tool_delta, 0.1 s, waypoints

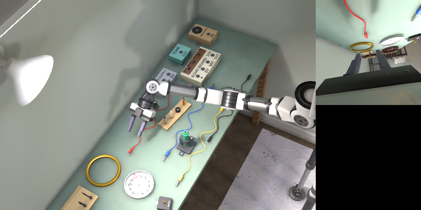R -261 1566 996, -42 63 -65, 85 2 -53, 45. Base. Camera 1669, -8 81 59, 100 10 0

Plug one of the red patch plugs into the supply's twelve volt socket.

R507502504499503501500 B500501500
